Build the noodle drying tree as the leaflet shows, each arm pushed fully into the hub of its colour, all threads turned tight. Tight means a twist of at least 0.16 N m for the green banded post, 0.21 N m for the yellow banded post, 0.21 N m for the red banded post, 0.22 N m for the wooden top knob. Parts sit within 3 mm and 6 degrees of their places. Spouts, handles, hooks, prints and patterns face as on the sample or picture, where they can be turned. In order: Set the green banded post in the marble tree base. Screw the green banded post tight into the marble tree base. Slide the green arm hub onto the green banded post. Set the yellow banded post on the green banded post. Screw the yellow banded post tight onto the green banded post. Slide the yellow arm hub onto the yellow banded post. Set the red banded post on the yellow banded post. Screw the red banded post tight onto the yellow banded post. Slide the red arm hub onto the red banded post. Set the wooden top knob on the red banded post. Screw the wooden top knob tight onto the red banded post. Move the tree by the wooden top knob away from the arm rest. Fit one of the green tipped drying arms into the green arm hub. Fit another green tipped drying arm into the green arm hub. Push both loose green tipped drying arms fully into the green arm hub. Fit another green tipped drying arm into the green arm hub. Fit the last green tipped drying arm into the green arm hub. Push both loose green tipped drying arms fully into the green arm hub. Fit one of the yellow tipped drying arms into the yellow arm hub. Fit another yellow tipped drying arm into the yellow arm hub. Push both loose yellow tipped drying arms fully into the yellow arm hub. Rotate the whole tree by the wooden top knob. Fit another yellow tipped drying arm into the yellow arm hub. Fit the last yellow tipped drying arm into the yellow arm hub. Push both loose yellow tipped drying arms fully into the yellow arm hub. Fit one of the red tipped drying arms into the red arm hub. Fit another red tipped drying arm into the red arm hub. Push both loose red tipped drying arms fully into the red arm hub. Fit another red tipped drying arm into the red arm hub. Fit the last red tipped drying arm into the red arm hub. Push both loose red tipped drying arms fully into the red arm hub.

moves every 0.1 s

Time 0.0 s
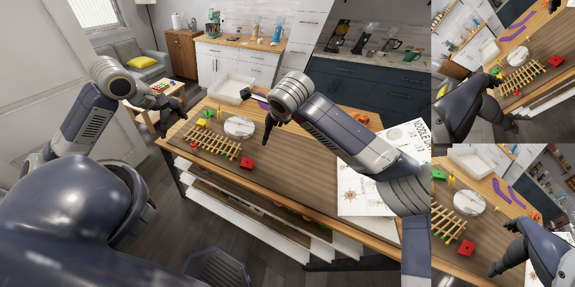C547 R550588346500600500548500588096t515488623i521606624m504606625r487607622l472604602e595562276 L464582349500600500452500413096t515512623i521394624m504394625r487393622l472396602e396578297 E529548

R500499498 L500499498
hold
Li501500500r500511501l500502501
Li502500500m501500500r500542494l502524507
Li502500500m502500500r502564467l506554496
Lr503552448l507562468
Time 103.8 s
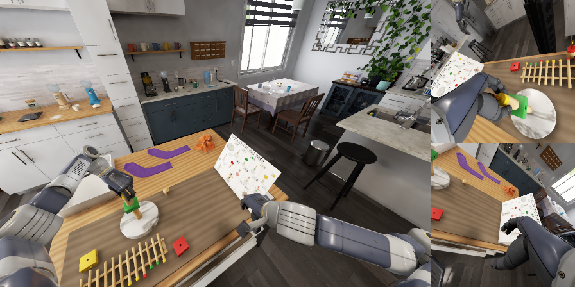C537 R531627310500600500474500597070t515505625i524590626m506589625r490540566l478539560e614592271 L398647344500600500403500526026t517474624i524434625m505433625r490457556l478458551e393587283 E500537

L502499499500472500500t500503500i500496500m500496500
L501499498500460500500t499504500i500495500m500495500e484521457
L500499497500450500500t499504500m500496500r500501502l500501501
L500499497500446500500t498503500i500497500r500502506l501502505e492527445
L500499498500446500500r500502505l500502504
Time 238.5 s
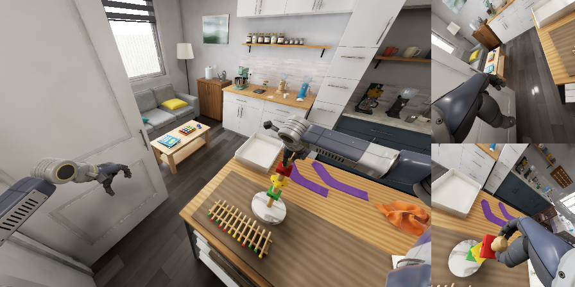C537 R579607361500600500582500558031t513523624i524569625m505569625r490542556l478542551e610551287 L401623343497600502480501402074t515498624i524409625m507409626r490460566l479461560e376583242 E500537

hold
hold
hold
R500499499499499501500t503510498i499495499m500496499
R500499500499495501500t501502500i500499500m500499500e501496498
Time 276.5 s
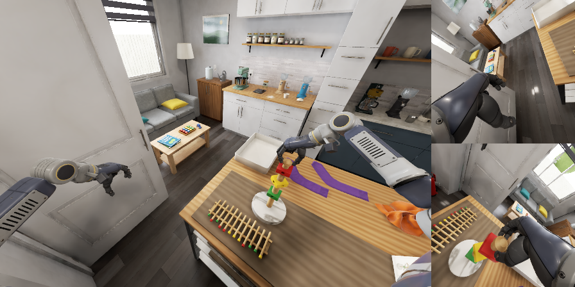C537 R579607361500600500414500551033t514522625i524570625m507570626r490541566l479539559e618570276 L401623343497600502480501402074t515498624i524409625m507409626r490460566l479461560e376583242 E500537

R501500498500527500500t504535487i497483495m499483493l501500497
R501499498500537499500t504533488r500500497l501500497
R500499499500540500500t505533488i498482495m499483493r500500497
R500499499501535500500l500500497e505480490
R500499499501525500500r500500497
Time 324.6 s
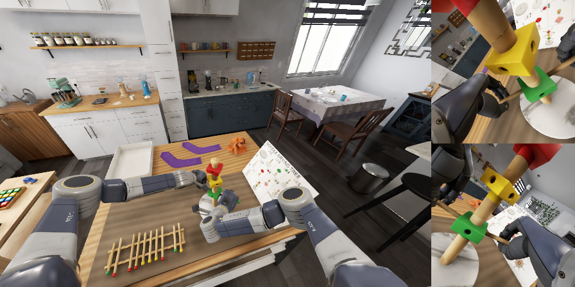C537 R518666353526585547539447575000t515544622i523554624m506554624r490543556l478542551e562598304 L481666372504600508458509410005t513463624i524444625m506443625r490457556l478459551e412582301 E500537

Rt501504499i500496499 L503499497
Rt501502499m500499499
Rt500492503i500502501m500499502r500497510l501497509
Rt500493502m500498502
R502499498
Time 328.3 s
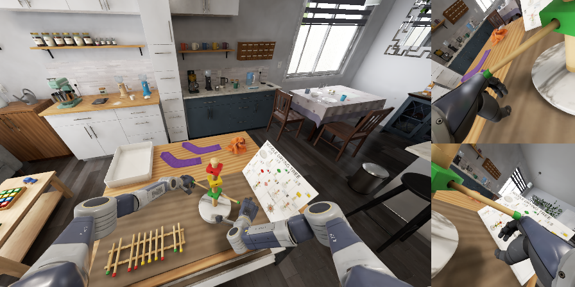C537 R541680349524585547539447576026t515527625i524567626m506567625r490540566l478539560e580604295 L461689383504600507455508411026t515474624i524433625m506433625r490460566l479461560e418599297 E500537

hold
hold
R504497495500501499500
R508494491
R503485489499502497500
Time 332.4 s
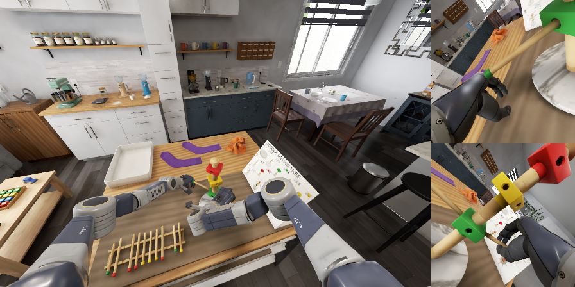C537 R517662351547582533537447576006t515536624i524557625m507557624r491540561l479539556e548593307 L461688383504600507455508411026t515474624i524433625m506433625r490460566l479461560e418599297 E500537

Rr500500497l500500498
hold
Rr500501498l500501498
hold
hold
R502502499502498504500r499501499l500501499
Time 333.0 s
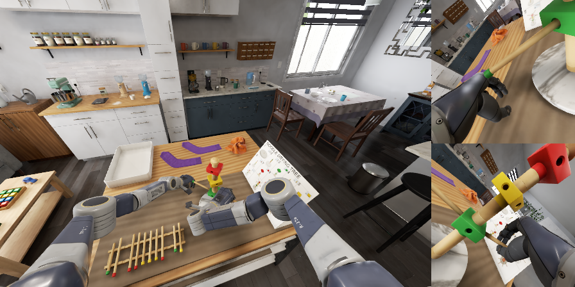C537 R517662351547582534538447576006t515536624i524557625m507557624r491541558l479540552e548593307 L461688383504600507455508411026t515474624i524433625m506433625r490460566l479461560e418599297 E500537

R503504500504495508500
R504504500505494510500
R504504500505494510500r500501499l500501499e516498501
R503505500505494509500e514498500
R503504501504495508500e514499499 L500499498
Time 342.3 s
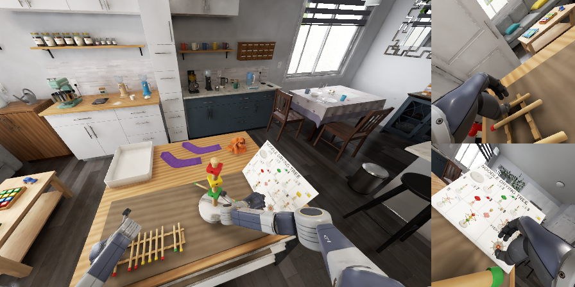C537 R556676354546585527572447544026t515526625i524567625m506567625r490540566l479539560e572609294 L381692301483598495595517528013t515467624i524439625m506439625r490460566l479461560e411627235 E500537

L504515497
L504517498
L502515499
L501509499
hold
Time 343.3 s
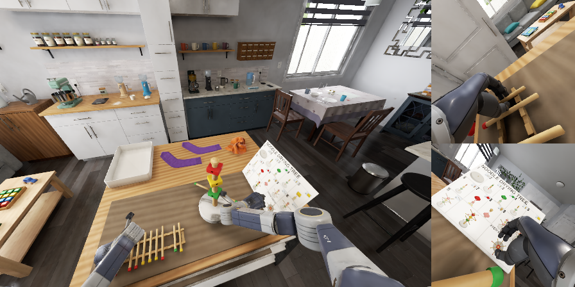C537 R556676354546585527572447544026t515526625i524567625m506567625r490540566l479539560e572609294 L382700300483598495595517528007t515464624i524442625m506442625r490460566l479461560e413628236 E500537

Lt500497499i500501499m500501499
Lt500493498i499502499m500502498r500500499l500500498
Lt501489496i499504498m500504497r500500497l501500497
Lt501489496
Li499505498r500500497l501499497
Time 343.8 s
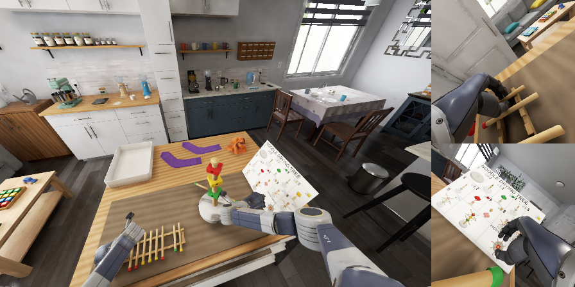C537 R556676354546585527572447544026t515526625i524567625m506567625r490540566l479539560e572609294 L382700300483598495595517528005t516462624i524442625m506443625r490460563l479461557e413628236 E500537

Lr500500497
Lm499505498l500500498
Lr500500497l500500498
hold
Lr500499497l500499498
hold
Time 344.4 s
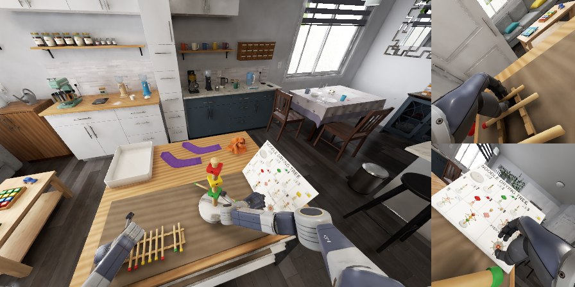C537 R556676354546585527572447544026t515526625i524567625m506567625r490540566l479539560e572609294 L382700300483598495595517528004t516462624i523442625m506443624r490460559l479460553e413628236 E500537

R500499499501499500500 L501497499
R497495496501494500500 L501488499r500499498l500499498
R493490491500487500500 L501478499500501500500
R489485486500479500500e526488499 L505472503500506501500e491494494
R486482483500474500500e530481500 L511470508500513501500t500491497r499499499e488492494
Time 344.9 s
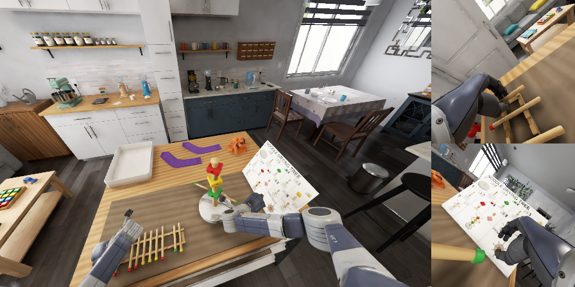C537 R552672351539585536563447557026t515526625i524567625m506567625r490540566l479539560e579606293 L383692301483598496595518524004t515462624i523442625m506443624r490459556l478459551e411627234 E500537

R485480481500471500500e531476501 L519468516500522502500e484490493
R484479481500470500500e529472503 L526467522500529503500e480487495
R484479482500470500500e526468504 L531469523500532504500e478485498
R484479482500470500500e524466503 L534472522501531503500e480485501
R485480483499471500500e528472493 L540477520501529502500e484488506
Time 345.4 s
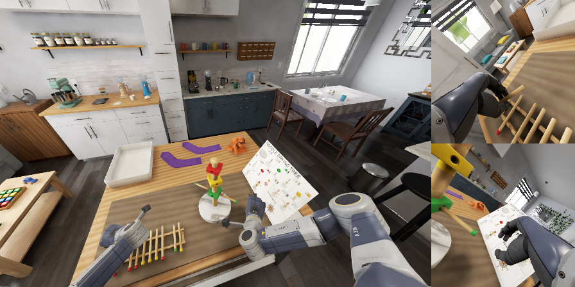C536 R542661342514584552522446581026t515526625i524567625m506567625r490540566l479539560e594590295 L397675313478597507594523473004t515462624i523442625m506443624r490458556l478458551e401620232 E500537

R486481484499473500500e532481482 L546481519501527503500e489492512
R489485487500478500500e528487480 L553487517502524502500e497498518
R493489490500484500500e520490484 L558491516502522501500
R496494495500492501500e510495491 L561493515502522502500
L560494515502521502500
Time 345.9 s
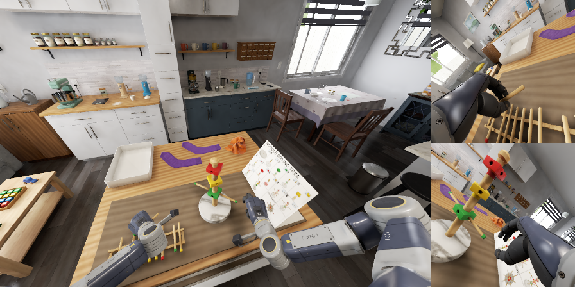C536 R536654336496585553492447585026t515526625i524567625m506567625r490540566l479539560e606584287 L427668324479596519571528435004t515462624i523442625m506443624r490458556l478458551e399619242 E500537

L557495514501520501500
L552495513501519501500
L542496510502515501500
L529497506501510500500
L514498502501505500500
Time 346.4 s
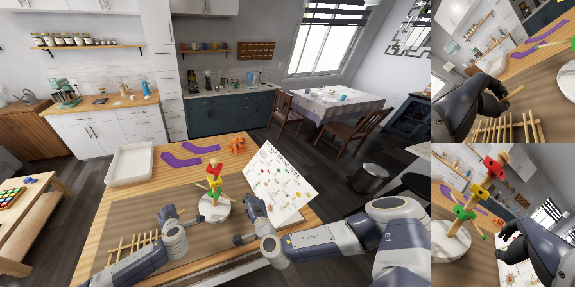C537 R536654336495585553492447585026t515526625i524567625m506567625r490540566l479539560e607584287 L452666330484595526547531417004t515462624i523442625m506443624r490458556l478458551e407623251 E500537

L504499500
hold
hold
hold
hold
L499500498
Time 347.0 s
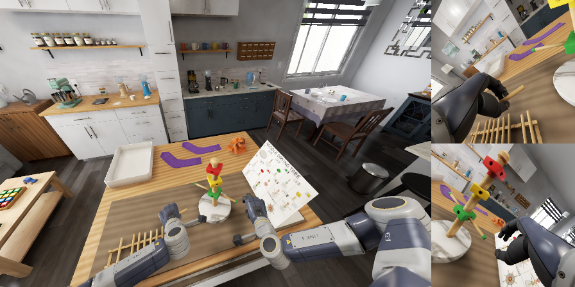C537 R536654336495585553492447585026t515526625i524567625m506567625r490540566l479539560e607584287 L453666331485595527546531417004t515462624i523442625m506443624r490458556l478458551e407624251 E500537

hold
R499499498
hold
hold
hold
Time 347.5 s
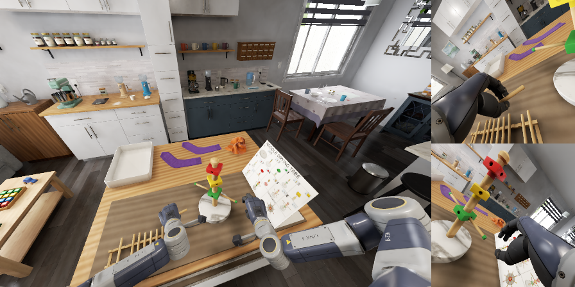C537 R536654336495585553492447585026t515526625i524567625m506567625r490540566l479539560e607584287 L453666331485595527546531417004t515462624i523442625m506443624r490458556l478458551e407623251 E500537

B500503503
B498513511
B495526523
L494500498500501499500 B492538534
B491547543
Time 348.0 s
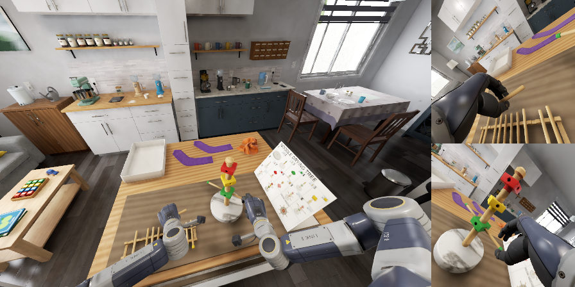C537 R534654336495585553492447585026t515526625i524567625m506567625r490540566l479539560e607584285 L451666330485595527546531417004t515462624i523442625m506443624r490458556l478458551e406623252 E500537

B489553548
B489555550
B489553548
R505500499 B490547542
B492538534
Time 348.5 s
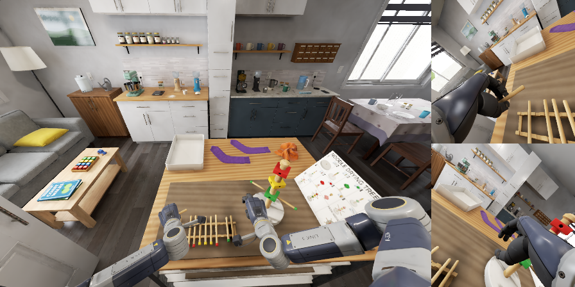C537 R536654336496585553492447585026t515526625i524567625m506567625r490540566l479539560e609584287 L454666330486595527546531416004t515462624i523442625m506443624r490458556l478458551e408623251 E500537

B495527525
B498513513
hold
hold
hold
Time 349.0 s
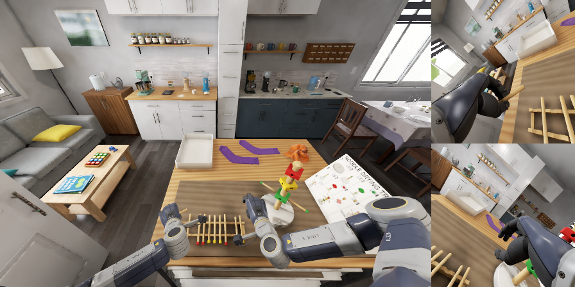C537 R536655336495585553492447585026t515526625i524567625m506567625r490540566l479539560e606584287 L453666331485595527545531416004t515462624i523442625m506443624r490458556l478458551e406623251 E500537

hold
hold
hold
hold
hold
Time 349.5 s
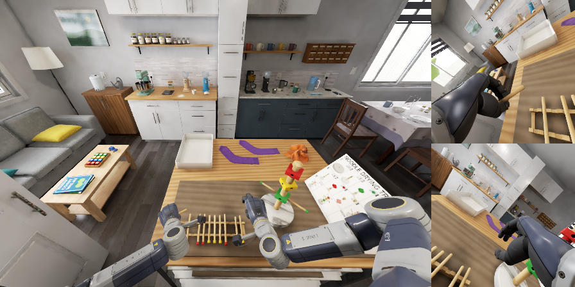C536 R536654336496585553492447585026t515526625i524567625m506567625r490540566l479539560e607584287 L453666331485595527546531417004t515462624i523442625m506443624r490458556l478458551e407623251 E500537

hold
R501501499500501500500 L501498500
R498505498499507501500 L500494507
R496509498497514501500t500502500 L499488516
R493515498495522502500t500501500i500499500m500499500 L499482526
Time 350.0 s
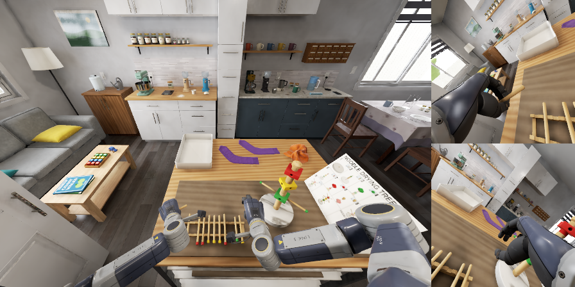C536 R535657336502586550506450586025t515527625i524567625m506567625r490540566l479539560e604590287 L453662336485595527546531416004t515462624i523442625m506443624r490458556l478458551e408624253 E500537

R492521498494527503500t500501500i500501500m501500500e467548497 L499477534
R493524497494530503500t500505499i500498500m500498500r500500499l500500499e461549495 L499473540e509496531
R494524497494531503500t500502500i500497500m500497500r499500500e458546491 L499471542e506489539
R493524497494531504500t500504499i500498500m500498500e456540490 L499471540e504486539
R493523497494531505500t499500500i500498500m500498500r500500501e455531492 L499474536e504484535
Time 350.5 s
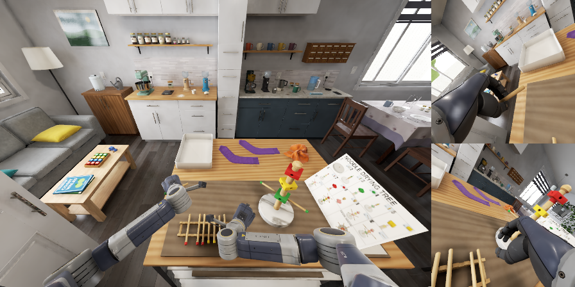C537 R532670334519592534552461576019t515530624i524565625m506565625r490540566l479539559e583615282 L453649356485595526545530416004t515462624i523442625m506443624r490458556l478458551e412621269 E500537

R494523497495532505500t500503499r501500500e455523495 L500480527e503486527
R495523497495532505500t500501500i500498500m500498500e456515499 L500485518
R495524497496531506500t500502500e459508503 L500492508
R495523498496530506500t500500501i500498500m500498500l500500501e462502507 L500497501
R496522498496530506500t500502500r499500500l500500501e464497509 L500499499
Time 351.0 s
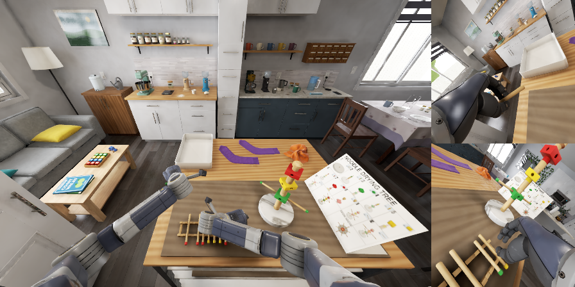C537 R529683332523597512590474535015t515532624i524562625m506563625r491540566l479539559e560623282 L453643365485595527545531416004t515462624i523442625m506443624r490458556l478458551e413616278 E500537

R496521498497529506500t500501500i500498500m500498500
R497517499498523506500t500504499m500498499l500500499
R498512498499516504500t500499500m500499500l501500500
R500505499500509502500t500499500
R501501499
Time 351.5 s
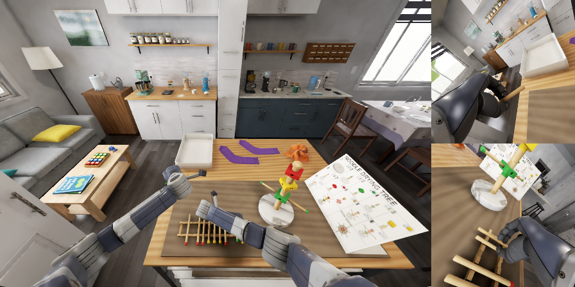C537 R527692331518598500598482499013t515533624i524561625m506561625r490540566l479539560e548621285 L453643365485595527545531416004t515462624i523442625m506443624r490458556l478458551e413616277 E500537

hold
hold
R501507499499499501500
R501515499
R501517498500499500500
R501515499
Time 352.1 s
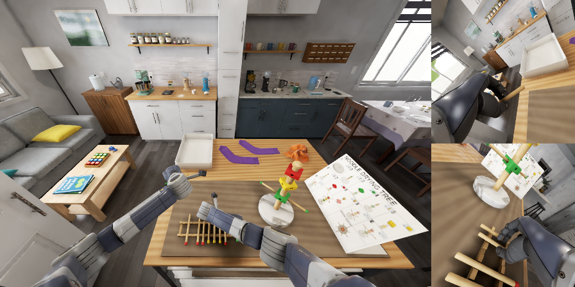C537 R527696331517599499599483500013t515533624i524561625m506561625r490540566l479539560e545621285 L453643365485595527545531416004t515462624i523442625m506443624r490458556l478458551e413616277 E500537

R501509499
hold
hold
Rt500503500i500496500m500497500 Lt500492497i499506498r500499500
Rt500504500i500495500m500496500
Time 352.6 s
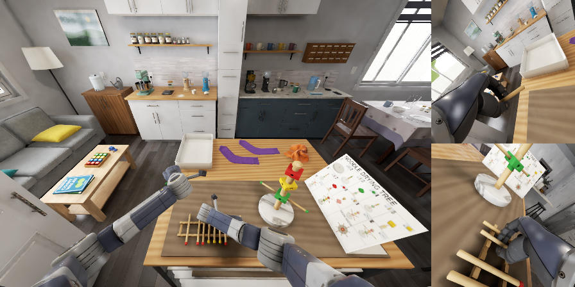C537 R528700331517599500599483500012t515533624i524560625m506560625r490540566l479539560e544620285 L453643365485595527545531416004t515462624i523442625m506443624r490458556l478458551e413616277 E500537

Ri500495500m500496500
Rt500499500m500498500
Rt500504499i499498499m500499499l500500499
Rt501509497i499497498m500497498r500501498l500500498
Rt501512496i499496498m500496498r500500497l500500497
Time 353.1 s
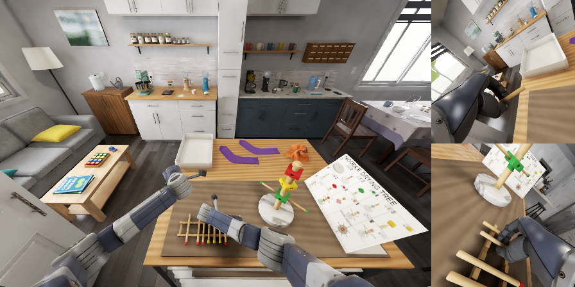C537 R528700331517599500599483500007t515534624i524556625m506557625r490540566l479539559e544620285 L453643365485595527545531416004t515463624i523443624m506443624r490457556l478458551e413616277 E500537

hold
Rt501510497i499495498r500500497l501500497
Rm499495498r500500497
Rl501501498
Rr500500497l500500498
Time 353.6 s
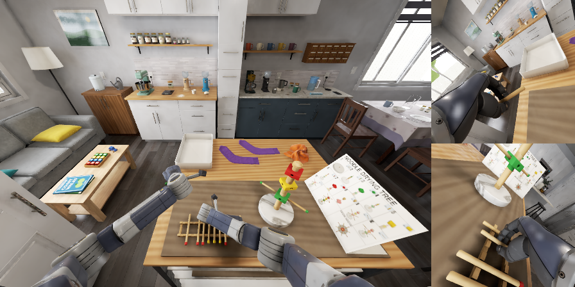C537 R528700331517599500599483500006t515536624i524557625m506557625r490540561l479540555e544620285 L453643365485595527545531416004t515463624i523443624m506443624r490457556l478458551e413616277 E500537

hold
R501498499r500501497l500500498
R501488499
R501477498500499500500
R504474495500493500500r500501498l500501499
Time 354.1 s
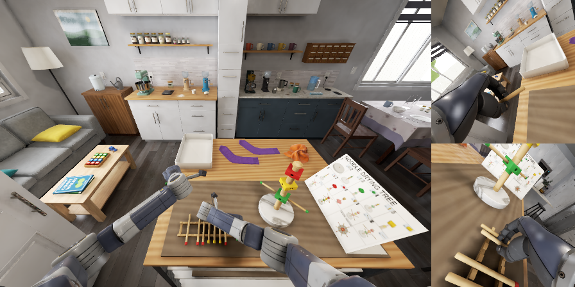C537 R528696331517599500599483500006t515536624i524557625m506557625r490541558l479540553e547621285 L453643365485595527545531416004t515463624i523443624m506443624r490457556l478458551e413616277 E500537

R509475490500486500500e533508491
R514476485500478500500e543511482
R516477481500472500500i499495499r500502499l500501499e546514470
R516477480500470500500
R515478481500471500500
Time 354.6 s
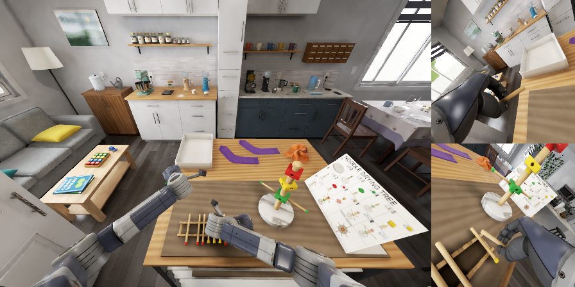C537 R533683325515599506592483536006t515536624i524557625m506557625r490542556l478541551e570627272 L453643365485595527545531416004t515463624i523443624m506443624r490457556l478458551e413616277 E500537

R514478482500471500500e546494477
R514478482501471500500e551483486
R516479482500472499500e553475491
R514483483500476499500
R510488487499482500500
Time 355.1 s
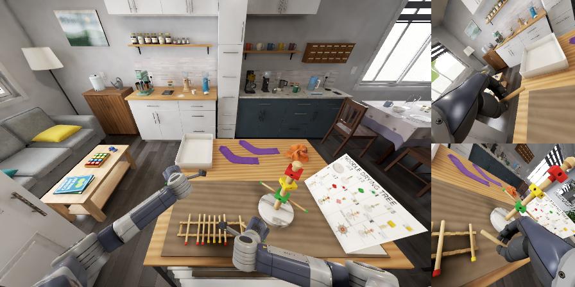C537 R541670315510598515557483581006t515536624i524557625m506557625r490543556l478542551e596618264 L453643365485595527545531416004t515463624i523443624m506443624r490457556l478458551e413616278 E500537

R505493492499491500500
hold
hold
hold
hold
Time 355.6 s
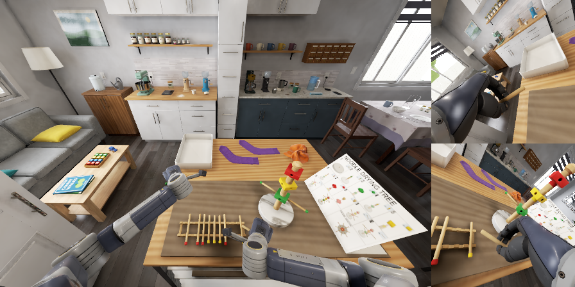C537 R543669314508599514550483585006t515536624i524557625m506557625r490543556l478542551e601614264 L453643365485595527545531416004t515463624i523443624m506443624r490457556l478458551e413616278 E500537

R500500499
B499496502
B498488504
B497479507
B497472510
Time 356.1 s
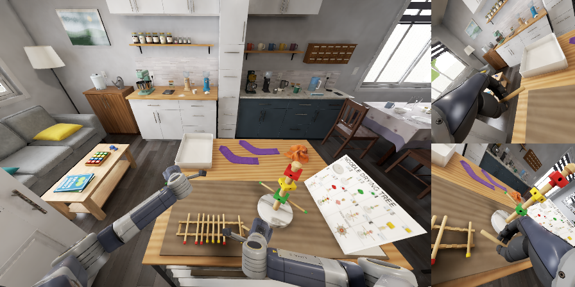C537 R544668314509599514550483585006t515536624i524557625m506557625r490543556l478542551e603614264 L453643365486595527546531416004t515463624i523443624m506443624r490457556l478458551e415616277 E500537

B496465512
B495459514
B494453517
B493448519
B492443520
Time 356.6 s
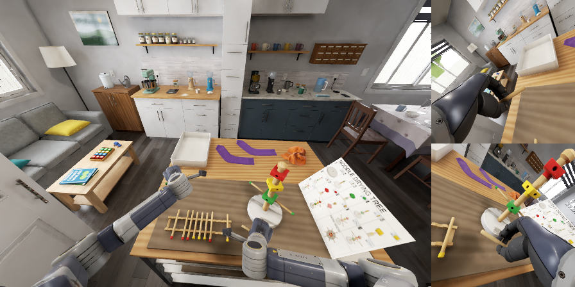C537 R543669314509599514550483585006t515536624i524557625m506557625r490543556l478542551e601614264 L453643365485595527546531416004t515463624i523443624m506443624r490457556l478458551e414616277 E500537

Lt502491498i500504499 B492440521
Rt500509497i499494498 B493438522
B493436522
B492435522
B492436523
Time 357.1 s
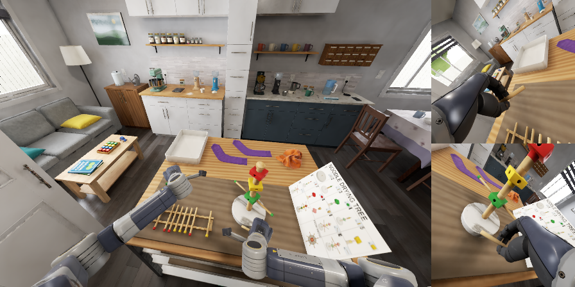C537 R543669314508599514550483585006t515536624i524556625m506557625r490543556l478542551e600614264 L453643365485595527545531416005t516463624i524443625m506443624r490457556l478458551e413616278 E500537

B492438522
B493440521
B493443520
B493448519
B494453517
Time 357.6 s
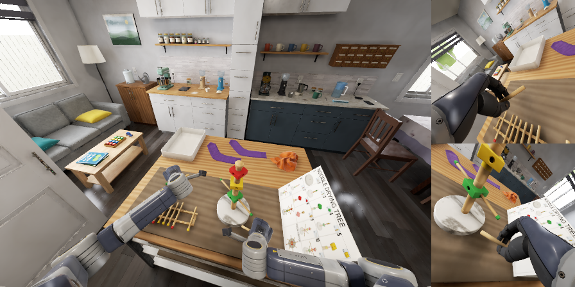C536 R542669314508599514550483585006t515536624i524556625m506557625r490543556l478542551e600614265 L452643365485595527545531416005t516463624i524443625m506443624r490457556l478458551e412616278 E500537

B495459514
B496465512
B496472510
B497480507
B498488504
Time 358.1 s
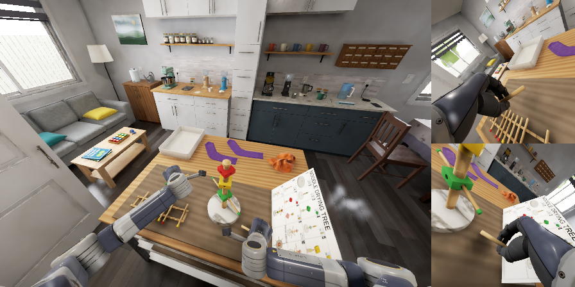C537 R542669314508599514550483585006t515536624i524556625m506557625r490543556l478542551e600614265 L452643365485595527545531416005t516463624i524443625m506443624r490457556l478458551e413616277 E500537

B499495502
hold
hold
hold
hold
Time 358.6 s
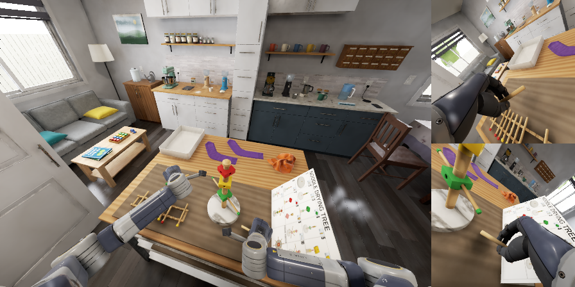C537 R543669314509599514550483585006t515536624i524556625m506557625r490543556l478542551e601614264 L453643365485595527546531416005t516463624i524443625m506443624r490457556l478458551e414616278 E500537

hold
R506497505500493500500 L491502495501500501500
R510493512499485500500 L481506492503499502500
R515490518498479500500 L481511488504499502500
R518487522498474500500 L489514485505499502500t500491497i499506498m500504499
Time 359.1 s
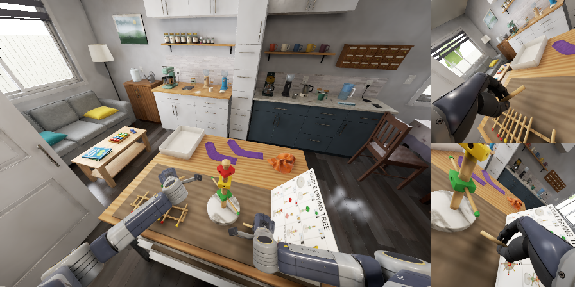C537 R546666319506599514532485593006t515536624i524556625m506557625r490543556l478542551e609604266 L447646363483594530545535418005t516463624i524443625m506443624r490457556l478458551e411619271 E500537

R519487525498471500500e533438504 L510517482505499503500e506511486
R517489528498472501500e524438508 L532518480505499503500e517511498
R512491531498474501500e512446514 L546520479505498503500e526512506
R506493534498476501500e501454522 L552521479505498504500e533511510
R499496538499479500500e491462531 L554522479505499504500e537509513
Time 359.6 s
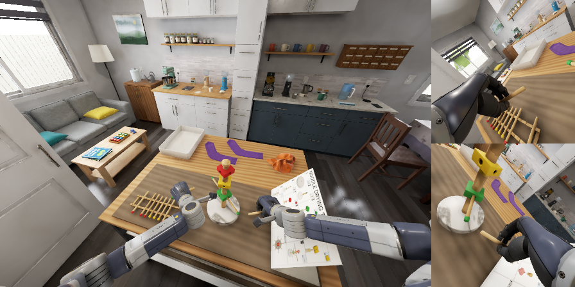C536 R553661335499599511483489598006t515536624i524556625m506557625r490543556l478542551e619574272 L463656353477589539545545423004t515463624i524444625m506443625r490457556l478458551e421625269 E500537

R493498542499482500500e481469539 L553521479505499503500e539506515
R485501544499485500500e472476544 L547518481504499502500e538503515
R479504546500488501500e463482546 L541515484504499501500e535500514
R476506547500489500500e454487547 L531509493
R475506547500490500500 L521503501
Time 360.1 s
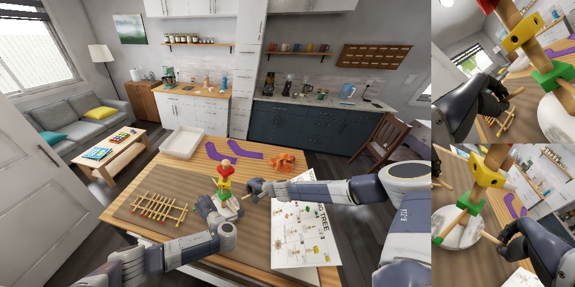C537 R546663360496600508456491589006t515536624i524556625m506557625r490543556l478542551e602560296 L487665345472585545545553428004t515463624i524444625m506443625r490457556l478458551e440626276 E500537

R477505540500492500500 L510500502500501500500
R480504530500495500500
R482501514501497500500 L499499498
R485500500 L499499498500500500500
R492500496 L500499498
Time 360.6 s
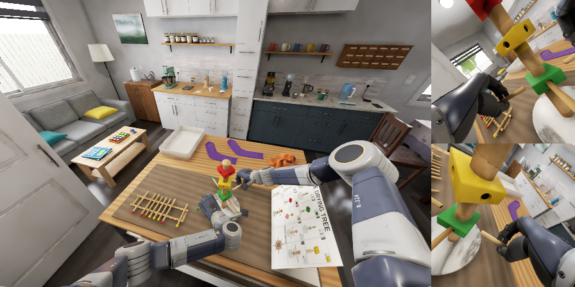C537 R536665374495600508448491585006t515536624i524556625m506557625r490543556l478542551e585559306 L491666345472585545544553428004t515463624i524444625m506443625r490457556l478458551e443626277 E500537

hold
hold
R500499499
hold
Rt502509498
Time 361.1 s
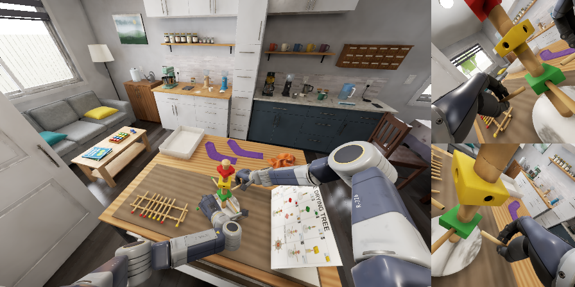C537 R535665373495600508448491585006t515536624i524556625m506557625r490543556l478542551e584559307 L490666345472585545544553428004t515463624i524444625m506443625r490457556l478458551e443626278 E500537

R499499498 L498499498
R498499498 L498499498t502491497i498505498m500505498
hold
R499499498
hold
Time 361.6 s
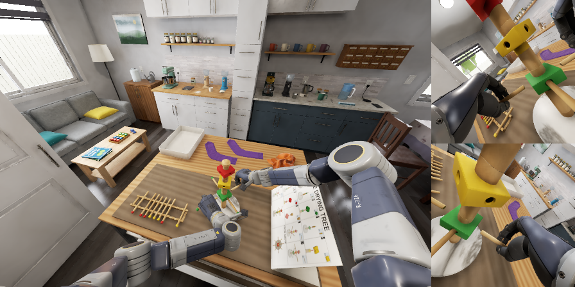C537 R534665373495600508448491585006t515536624i524556625m506557625r490543556l478542551e584559307 L490666345472585545544553428004t516463624i523443625m506444625r490457556l478458551e442626278 E500537

hold
R497499497 L501500502500500501500
R494500496499500499500 L503501504499501501500
R493500495 L505501504499501501500
R493499496 L504501503499501501500
